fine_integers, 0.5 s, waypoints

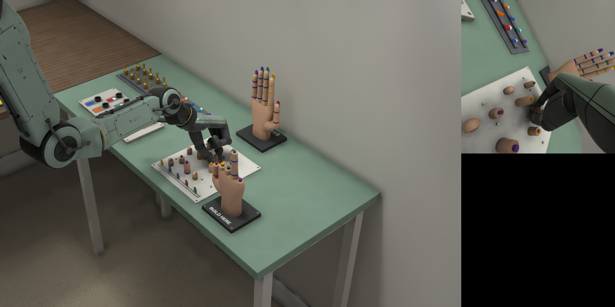R 590 197 20, 17 -31 -93, 87 49 0, 1, tips 19 42 148, 21 72 150, 8 52 86, -13 48 76. Base. Camera 75 -1067 1066, 32 73 -60, 91 -41 0
59003,19657,2007,14252,24283,-2601,52,1938,4229,14842,2135,7183,15015,801,5200,8613,-1323,4849,7558,0,0,0

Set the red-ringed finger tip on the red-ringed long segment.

58587,18779,6415,13767,24431,-2395,47,2058,5082,14605,2287,6273,14746,807,5242,7883,-1323,4968,7005,2,0,-5
